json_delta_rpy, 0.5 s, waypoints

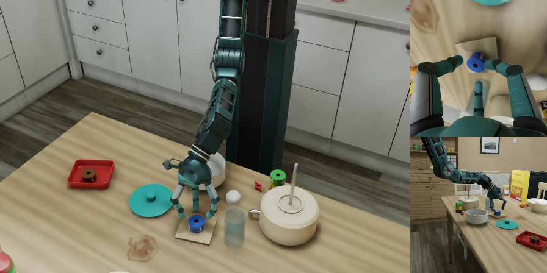R 549 163 60, 27 18 -95, -88 45 -16, 54, tips 0 -42 153, 19 11 152, -37 21 152. Camera 1231 670 1009, -64 -44 -63, -56 83 -1

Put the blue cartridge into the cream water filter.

{"arm": {"position": {"x": -1.1, "y": 1.1, "z": -28.0}, "grip": 0.36, "thumb": {"thumb_x": 0.0, "thumb_y": -0.1, "thumb_z": 0.0}, "index": {"index_x": -0.3, "index_y": 0.3, "index_z": 0.0}, "middle": {"middle_x": 0.3, "middle_y": 0.1, "middle_z": 0.0}}}
